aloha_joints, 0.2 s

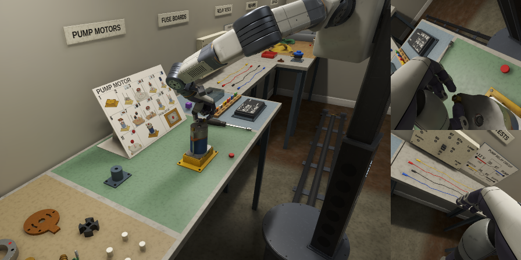R joints -46 65 92 129 93 -99 14, 304 -470 496, 0 0 -100, 100 0 0, 96, tips 15 -12 123, 21 106 124, 4 106 125, -13 107 122, -28 104 102. L joints 22 84 -53 87 -55 69 65, 342 473 145, 0 0 -100, 15 99 0, 10, tips 17 -29 106, 18 -64 108, 7 -44 74, -10 -40 66, -21 -39 60. Torso joints 900. Camera -264 1165 608, 60 -64 -48, -73 -69 0
[0.379, 1.469, -0.925, 1.512, -0.954, 1.212, 1.134, 0.10, 0.017, -0.029, 0.106, 0.018, -0.064, 0.108, 0.007, -0.044, 0.074, -0.010, -0.040, 0.066, -0.021, -0.039, 0.060, -0.802, 1.142, 1.609, 2.243, 1.625, -1.719, 0.247, 1.00, 0.015, -0.012, 0.123, 0.021, 0.106, 0.124, 0.004, 0.106, 0.125, -0.013, 0.107, 0.122, -0.028, 0.104, 0.102, 0.900]

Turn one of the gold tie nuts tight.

[0.372, 1.478, -0.927, 1.517, -0.940, 1.192, 1.143, 0.10, 0.017, -0.030, 0.106, 0.017, -0.064, 0.108, 0.007, -0.044, 0.074, -0.010, -0.040, 0.066, -0.021, -0.039, 0.060, -0.802, 1.142, 1.610, 2.244, 1.625, -1.720, 0.247, 1.00, 0.015, -0.012, 0.123, 0.021, 0.106, 0.124, 0.004, 0.106, 0.125, -0.013, 0.107, 0.122, -0.028, 0.104, 0.102, 0.900]
